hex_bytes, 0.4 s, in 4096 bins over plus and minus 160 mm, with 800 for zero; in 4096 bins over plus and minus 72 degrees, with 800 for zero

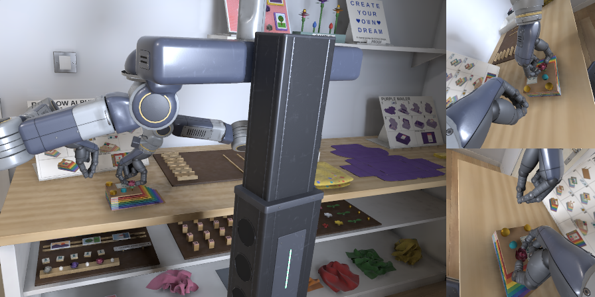R -261 495 1095, 10 99 -8, -93 12 35, 12, tips 16 28 106, 18 64 108, 6 45 62, -10 43 56, -22 42 51. L -395 448 1068, 0 100 0, -56 0 -83, 0, tips 15 -43 124, 24 -51 125, 7 -51 125, -10 -42 60, -22 -40 54. Base. Camera 556, 2 30 95, 100 -6 0

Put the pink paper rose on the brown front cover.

7FB80F85C82281F807FFF8008008008008008008008008008008008008008008008057FB7FE800800800FFF800800800800800800800800800800800800800800800800800800
